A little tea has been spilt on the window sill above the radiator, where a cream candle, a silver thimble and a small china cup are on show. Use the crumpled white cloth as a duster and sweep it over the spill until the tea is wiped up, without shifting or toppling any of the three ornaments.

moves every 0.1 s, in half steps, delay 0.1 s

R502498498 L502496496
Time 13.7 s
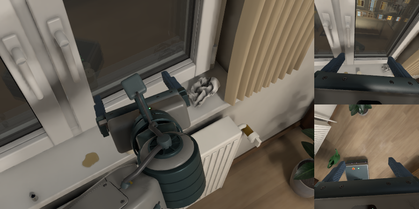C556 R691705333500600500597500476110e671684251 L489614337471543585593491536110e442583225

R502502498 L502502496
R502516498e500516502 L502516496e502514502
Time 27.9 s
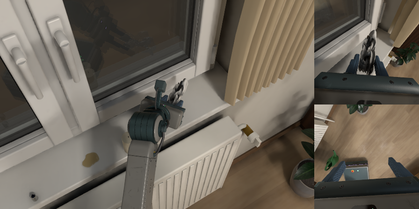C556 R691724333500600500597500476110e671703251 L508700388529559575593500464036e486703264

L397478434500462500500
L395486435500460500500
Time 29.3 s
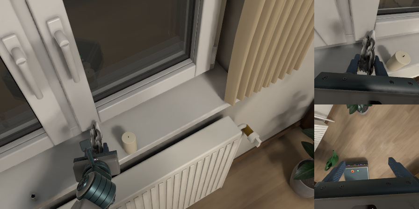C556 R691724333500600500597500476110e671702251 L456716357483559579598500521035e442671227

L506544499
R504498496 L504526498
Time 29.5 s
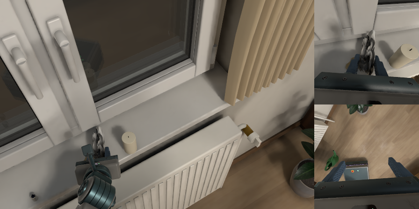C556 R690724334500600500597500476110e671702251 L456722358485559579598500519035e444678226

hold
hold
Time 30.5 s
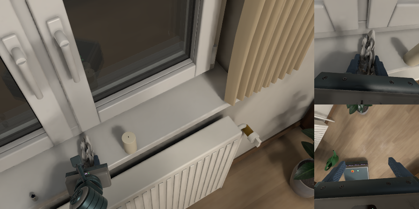C556 R691724333500600500597500476110e671702251 L446725352478558578596499528035e441672223

L480500486498494500500
L519500510500504500500
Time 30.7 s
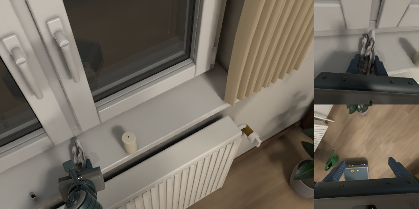C556 R691724333500600500597500476110e671702251 L442725349474559577595499533035e439665223

L549502527500514500500
L568502537500520498500
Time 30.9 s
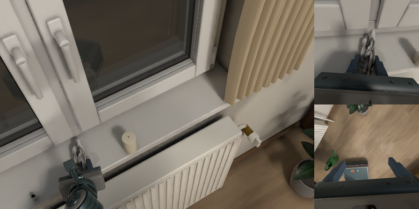C556 R691723333500600500597500476110e671702251 L444725350475559577595500531035e439666223

L570500539500522498500
L564500536500518498500
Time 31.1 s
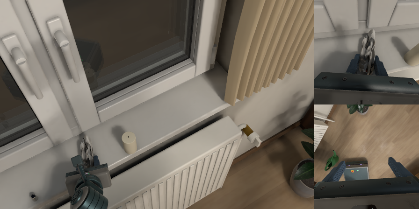C556 R690723333500600500597500477110e671702252 L449725353480559578597500525035e442674223

R502500500 L543500524502512500500
hold
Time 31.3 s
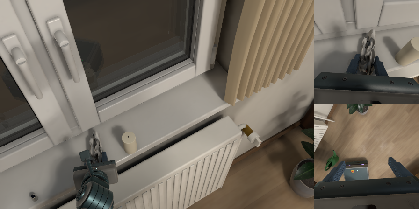C556 R691724333500600500597500476110e671702252 L455725357484559579598501520035e445681225

hold
L504500500
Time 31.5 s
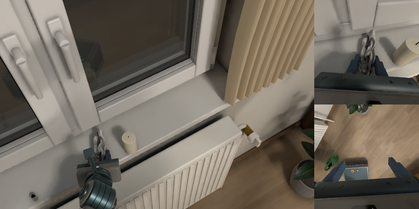C556 R691724333500600500597500476110e671702251 L456725358485559579598501518035e446683225

hold
L504498500
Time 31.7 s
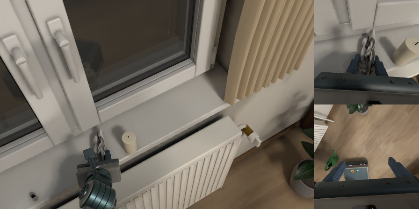C556 R691723333500600500597500476110e671703251 L456725358485559579598500518035e447683225

R502500500 L504478498500498498500
L502454496500494498500
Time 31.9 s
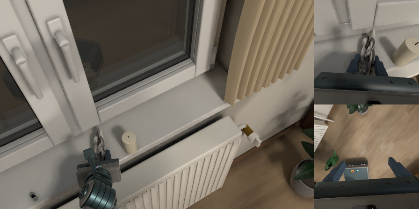C556 R691724333500600500597500476110e671703251 L456725358485559579598500518035e447683226

L499416492500492500500
L501392490500490500500
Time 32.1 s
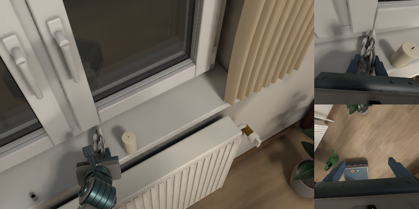C556 R691724334500600500597500476110e671703251 L456721358484559579598499520035e445680226

L512382497
L527388507500498500500
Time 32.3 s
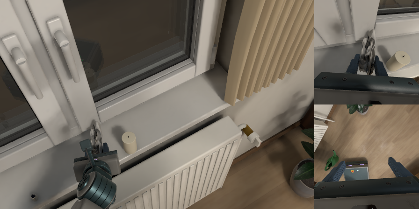C556 R690724333500600500597500476110e671703251 L456711357481559578597500523035e442671227

L553412527500510500500
L577438544502522500500
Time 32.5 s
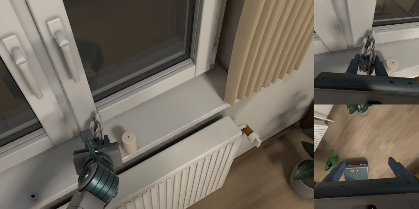C556 R691724333500600500597500476110e671703251 L459701358481559578597500523035e440665229

L599468560502532500500
L610486567502538500500
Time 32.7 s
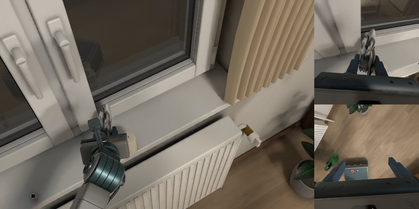C556 R691724333500600500597500476110e671703251 L466696363488560579599499516035e444672232

L618498570502540500500
L618500570502542502500
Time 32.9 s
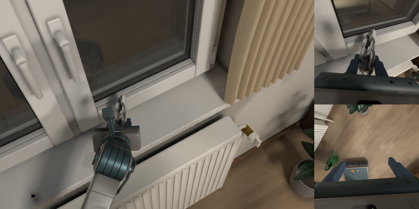C556 R690724334500600500597500476110e671703251 L476696370498560580600499503035e452684239

L620500568502542502500
L617500566502542500500
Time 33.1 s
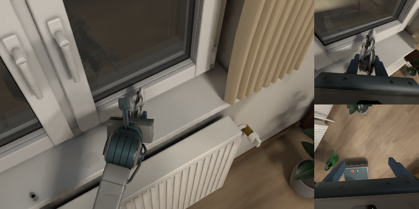C556 R691724333500600500597500476110e671703251 L487696376508559580600500490035e462694247

L615502564502540500500
L613506565500540500500
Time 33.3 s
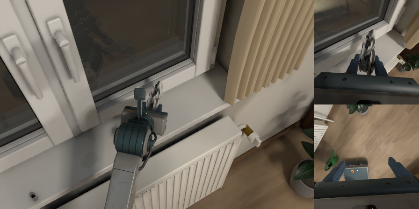C556 R691724333500600500597500476110e671703251 L498697383519559578597499477035e472699255

L609518565500536500500
L603534566500532500500
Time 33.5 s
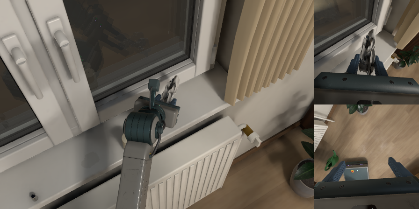C556 R691724333500600500597500476110e671703251 L508698389529559575594499465035e482701263

L589556561502526500500
L576572556502520500500
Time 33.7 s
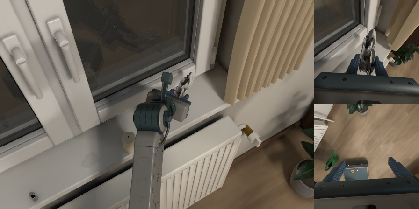C556 R691724333500600500597500476110e671703251 L517702396536559572590499456035e492701270

L559584548502514500500
L547584541500510502500
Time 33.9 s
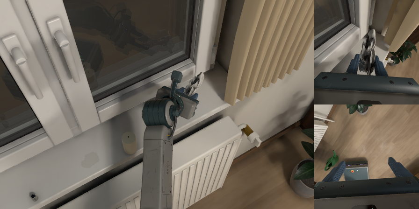C556 R691724333500600500597500476110e671703251 L524709401541559570586499450035e500701274

L531570531
L522550522500502502500
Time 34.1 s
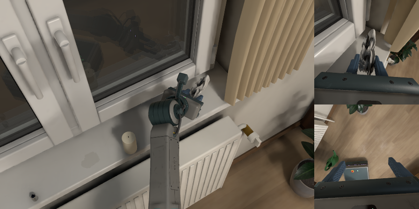C556 R691724333500600500597500476110e671703251 L528717405543559568585499447035e506701277

L515536512500502500500
L511524509
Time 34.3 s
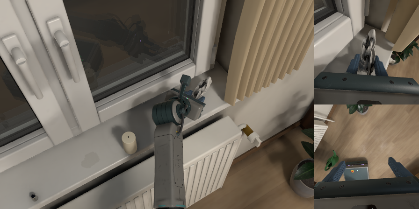C556 R691724333500600500597500476110e671703251 L530722407543559568584500446035e509700279

L506514503
hold
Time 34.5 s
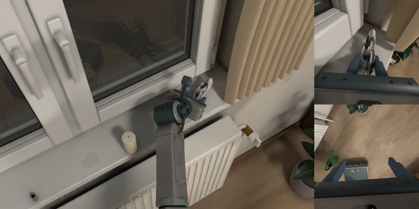C556 R691724333500600500597500476110e671703251 L531724409544559568584499446035e511700280

hold
hold
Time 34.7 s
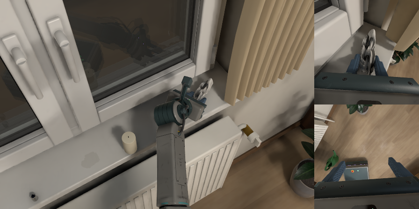C556 R691724333500600500597500476110e671703251 L531725409544559568584499446035e511700281

hold
L500496498500500500540
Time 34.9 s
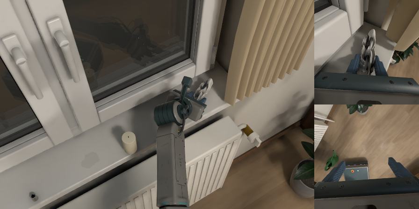C556 R691724333500600500597500476110e671703251 L531725409544559568584499446035e511700281

L502496498500500500540
L502496498500500500540
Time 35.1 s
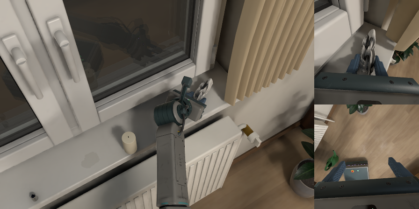C556 R691724333500600500597500476110e671703251 L531725409544559568584499446035e511699281

L502496496500500500540
L502496496500500500533
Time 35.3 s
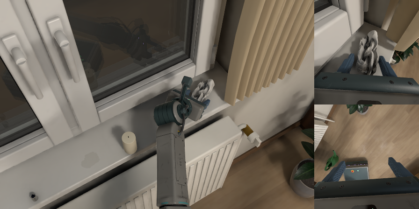C556 R691724333500600500597500476110e671703251 L531725409544559568584499446074e511699281

hold
hold
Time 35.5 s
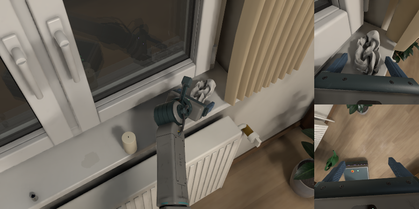C556 R691724333500600500597500476110e671703251 L531725409544559568584499446096e511699281

hold
hold
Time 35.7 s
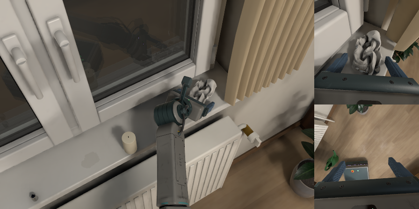C556 R691724333500600500597500476110e671703251 L531725409544559568584499446096e511699281

hold
hold
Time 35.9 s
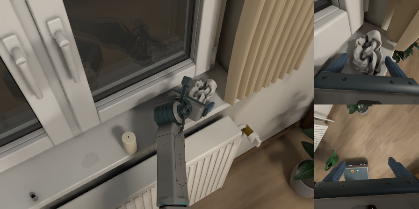C556 R691724333500600500597500476110e671703251 L531725409544559568584499446096e511699281

hold
L497488492
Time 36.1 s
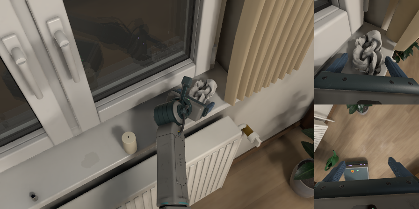C556 R691724333500600500597500476110e671703251 L531725409544559568584499446096e511699281

L492474485
L485454469
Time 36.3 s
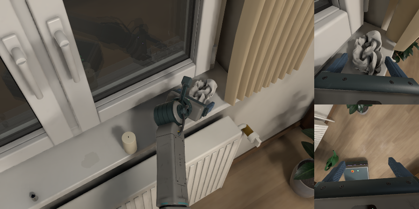C556 R691724333500600500597500476110e671703251 L531724408544559568584499446096e511700281

L479434454
L481420438502500500500
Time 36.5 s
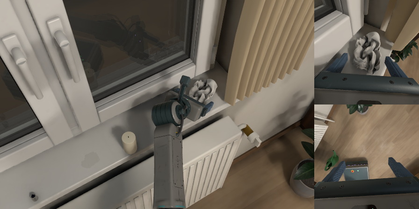C556 R691724333500600500597500476110e671703251 L529720406544559568584499446096e509701279

L492416420
L505418409
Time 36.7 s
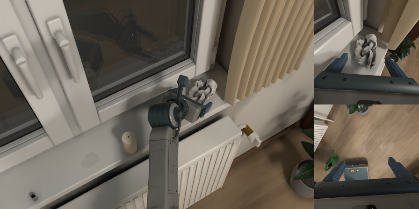C556 R691724333500600500597500476110e671703251 L527713400544559568584500446096e504703275

L514420404
L518424404
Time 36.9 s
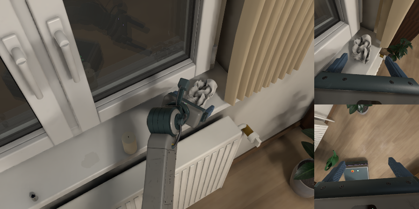C556 R691724333500600500597500476110e671703251 L528705391544558568584500446096e499705270

L519430408
L516440420
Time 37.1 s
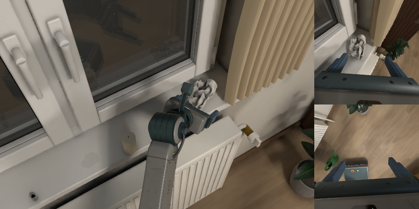C556 R691724333500600500597500476110e671703251 L529699383543558569584500446096e493706266

L513452436
L510468459
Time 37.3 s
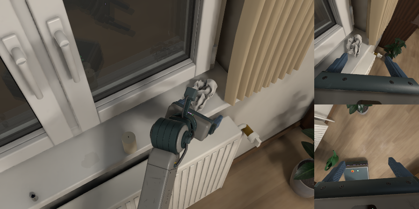C556 R691724333500600500597500476110e671703251 L530693376544558569584500446096e489707262

L506482479
hold
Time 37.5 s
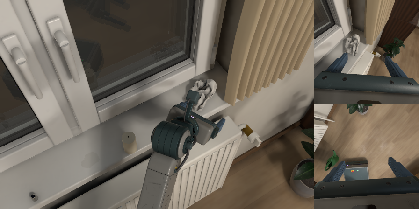C556 R691724333500600500597500476110e671703251 L531691373544558568584500446096e486706261

hold
hold
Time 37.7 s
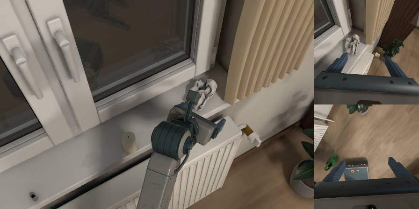C556 R691724333500600500597500476110e671703251 L531691372544558568584500446096e486706261

hold
L502496496
